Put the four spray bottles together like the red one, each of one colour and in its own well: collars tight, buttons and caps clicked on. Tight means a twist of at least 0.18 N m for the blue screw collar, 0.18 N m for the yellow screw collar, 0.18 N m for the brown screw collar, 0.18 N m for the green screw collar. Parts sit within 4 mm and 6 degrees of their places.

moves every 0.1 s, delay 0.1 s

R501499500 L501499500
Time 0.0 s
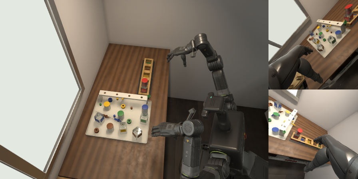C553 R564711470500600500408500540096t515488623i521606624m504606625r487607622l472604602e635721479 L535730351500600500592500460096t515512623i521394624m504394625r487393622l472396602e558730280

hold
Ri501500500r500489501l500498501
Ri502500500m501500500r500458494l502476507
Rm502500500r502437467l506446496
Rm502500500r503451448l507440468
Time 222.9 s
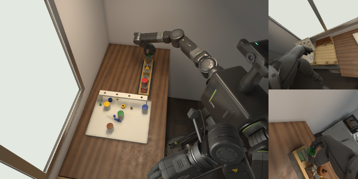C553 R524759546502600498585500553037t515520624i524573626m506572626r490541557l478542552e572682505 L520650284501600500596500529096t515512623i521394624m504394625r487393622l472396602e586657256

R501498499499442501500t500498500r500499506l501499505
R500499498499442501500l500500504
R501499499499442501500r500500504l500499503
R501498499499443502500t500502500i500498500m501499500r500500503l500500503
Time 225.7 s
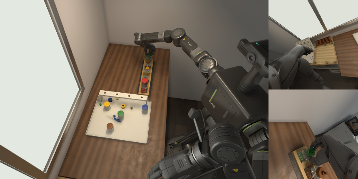C553 R524759546501600497596500528026t512524625i525566626m506565626r491540558l478541553e563689501 L520650285500600500596500529096t515512623i521394624m504394625r487393622l472396602e586657256

R501499499500490500500t501498500i499502500m500503500
R501499499500468501500t501494499i499509499m500507499r500500502l500500501
R502498500500454501500t502493500i500512499m500510500r499500503l500500502
R502498499499447501500t502496500i500508499
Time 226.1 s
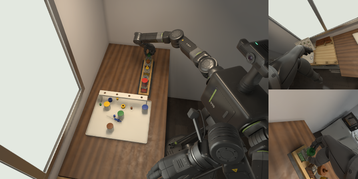C553 R524759546501600498587500549037t513519624i524572626m506570625r491539560l478541554e571683505 L520650285501600500596500529096t515512623i521394624m504394625r487393622l472396602e586657256

R501498499499443501500i500502500m500504500r500500502l500500502e542471511
R500498499499442502500r500500502
R500499498499443502500r500500502l500500502
R501498499499442501500i500499500r500500502
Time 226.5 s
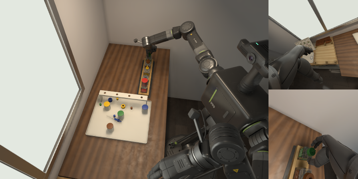C553 R524759546502600498525502597045t515517624i524577626m506576625r490539563l478541556e588671508 L520650285500600500596500529096t515512623i521394624m504394625r487393622l472396602e586657257

R501499498499443501500t500505500i500495500m500496500r500501503l501499503e534478499
R500498499499445502500i500494500m500495500
R500499499499450502500t500505500i500494500m500495500
R500497501500470502500t500504500i500494500m500495500e502485497
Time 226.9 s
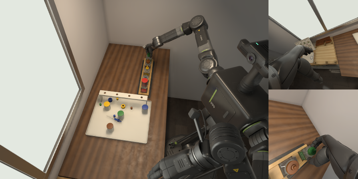C553 R525759545503600498447503584036t515521624i524572626m506572625r490540566l479540559e599663507 L521650285500600500596500529096t515512623i521394624m504394625r487393622l472396602e586657257

R499497501500489502500t500504500i500494500m500495500
Rt500504500i500494500m500495500
Rt500505500i500494500m500495500
Rt500502500i500498500m500499500
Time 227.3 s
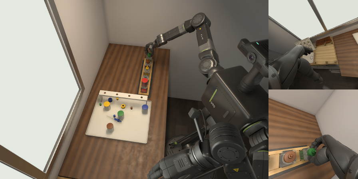C553 R525759545501600498432502573027t515524625i524566626m506567625r490540566l479540559e598661507 L520650285500600500596500529096t515512623i521394624m504394625r487393622l472396602e586657256

R500499500500504499500t501508498i499496498m500498498r500500499l500500499
R500500499500521499500t501514496i499494497m500495497r500500497l500500497
R500500499500539499500t502516495i499492497m500493497
R499499499501550499500t502515496r500500497l501500498
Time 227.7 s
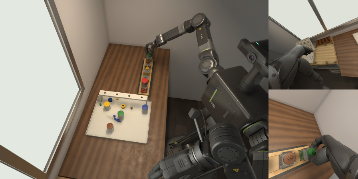C553 R525759546502600497448503585024t514526624i524565625m506567625r490540564l479540557e596663508 L521650285500600500596500529096t515512623i521394624m504394625r487393622l472396602e586657256

R499499499502555499500i498491498m500492498r500500497l501501498
R499499499502558498500l500501498
R500499499501559498500r500500497l500500498
R500499499501559498500t503515496l500500498
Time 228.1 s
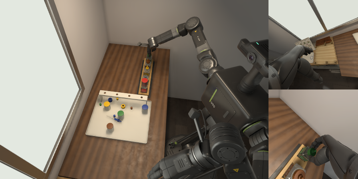C553 R524759546501600498523502597024t514526624i524565625m507566625r491540561l479541555e584673508 L520650285500600500596500529096t515512623i521394624m504394625r487393622l472396602e586657256

R501499498501558498500t503513497i499492498m499493498
R501499498500556498500t501506499i499496499m500497499
R501499498500553498500t499500500i500501500m501500500r500500501l500500501
R500499498501543499500t500499500m500501500
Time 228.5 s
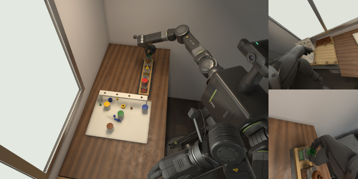C553 R525759546501600497587500550025t514526624i524565626m507567625r491540559l479540553e568686503 L520650285500600500596500529096t515512623i521394624m504394625r487393622l472396602e586657256

R500499498501524499500t500499500i500502500m500502500
R501499499500501500500t501498500i500502500m500502500
R501499499500476500500t501496500i500504500m500504500
R502498500500459501500t501492500i499510500m500507500r500500502l500500502
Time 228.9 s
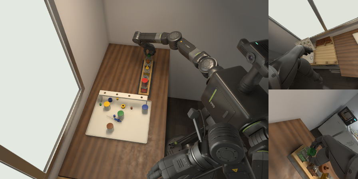C553 R524759546501600497596499528030t514523624i524568626m507569626r491540560l479540554e566687502 L520650285501600500596500529096t515512623i521394624m504394625r487393622l472396602e586657256

R502498499499449501500t501495500i500508500r500501503l500500503
R502498499499444501500r500500504e541467512
R501498499499442502500r499500503l500500502
R500498499499442502500
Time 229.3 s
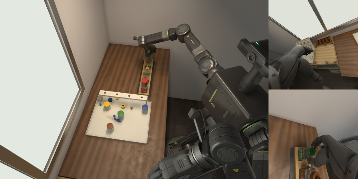C553 R525759546502600498551501586043t515518624i524577626m507576626r491540564l478540557e582674508 L520650284500600500596500529096t515512623i521394624m504394625r487393622l472396602e586657256

R500498499499443502500i500499500r500500502l500500501
R500499498499443502500t500502500i500496499m499497499l501499502e533477500
R501499499499445501500t500505500i500494499m499494499r500500501
R501499499499447501500i500495500m500495500
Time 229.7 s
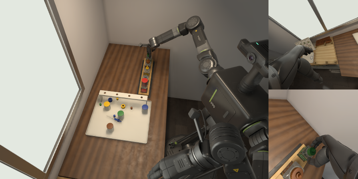C553 R525759545502600498471503596040t515519624i524574625m506574625r490540566l479540559e595664508 L520650285500600500596500529096t515512623i521394624m504394625r487393622l472396602e586657257

R500498500499462502500t500504500i500496500m500496500
R499497501500482502500t500504500i500496500m500496500
R499497501500495501500i499495500m500495500
R499498500t500504500m500496500
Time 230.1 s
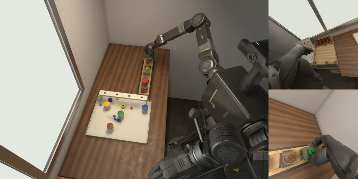C553 R525759545502600498432503573029t515524624i524569625m506568625r490540566l479539559e597660507 L521650285500600500596500529096t515512623i521394624m504394625r487393622l472396602e586657256

Rt500499500i500501500m500496500
Rt500501500i500499500m500499500
Rt500508498i500496499m500497499r500500499l500500499
Rt501514497i499493499m500495498r500500497l500500497
